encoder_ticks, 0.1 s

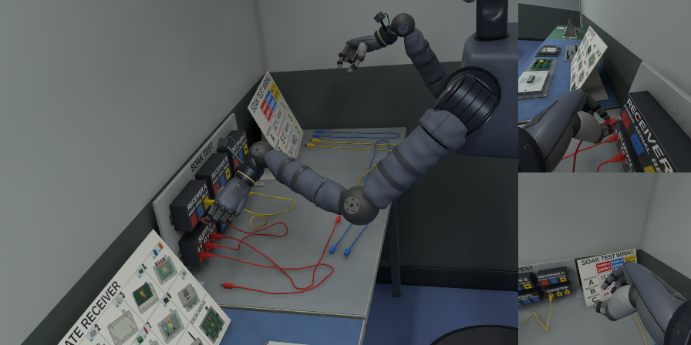R joints 29 33 9 128 43 -92 54, 535 -277 383, 41 52 -75, 89 -40 21, 13, tips 15 27 124, 15 67 126, 7 43 74, -10 40 66, -21 40 59. L joints 42 19 -23 74 -21 -91 125, 701 380 177, 66 14 -74, 22 -98 1, 1, tips 18 -34 125, 17 -56 126, 7 -45 63, -10 -43 56, -22 -42 51. Torso joints 758. Base. Camera -163 1499 953, 47 -77 -43, -88 -45 -15
2377,2428,2152,3504,2535,1000,2663,13,15,27,124,15,67,126,7,43,74,-10,40,66,-21,40,59,2525,2262,1781,2887,1809,1016,3473,1,18,-34,125,17,-56,126,7,-45,63,-10,-43,56,-22,-42,51,758,0,0,2048

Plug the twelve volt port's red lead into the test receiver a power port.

2377,2428,2152,3504,2535,1000,2663,13,15,27,124,15,67,125,7,43,74,-10,41,66,-21,40,59,2525,2262,1781,2888,1809,1016,3473,0,19,-48,121,19,-42,121,7,-45,63,-11,-43,56,-22,-42,51,758,0,0,2048
